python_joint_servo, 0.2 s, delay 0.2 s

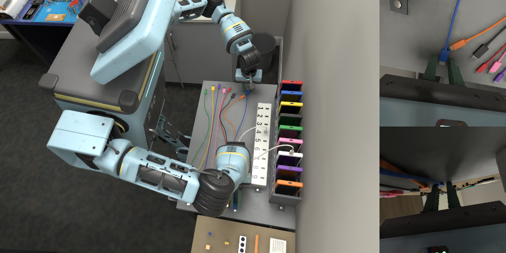R joints 93 12 -133 90 68 -101 -5, 400 -256 15, 9 -82 -57, 99 10 1, 17. L joints 69 55 -84 107 64 -75 -35, 394 287 12, 0 0 -100, -100 -1 0, 23. Torso joints 492. Base. Camera 425 -454 1025, -23 44 -87, 97 20 -16
right.servo_j([1.624, 0.213, -2.317, 1.578, 1.192, -1.761, -0.089])
right.gripper.move(0.017)
left.servo_j([1.196, 0.969, -1.459, 1.876, 1.112, -1.302, -0.608])
left.gripper.move(0.023)
torso.move(0.492)
base.move(0.000, 0.000, 0.000)

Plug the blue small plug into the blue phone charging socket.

right.servo_j([1.622, 0.214, -2.318, 1.575, 1.189, -1.759, -0.090])
right.gripper.move(0.000)
left.servo_j([1.195, 0.969, -1.459, 1.873, 1.112, -1.299, -0.611])
left.gripper.move(0.000)
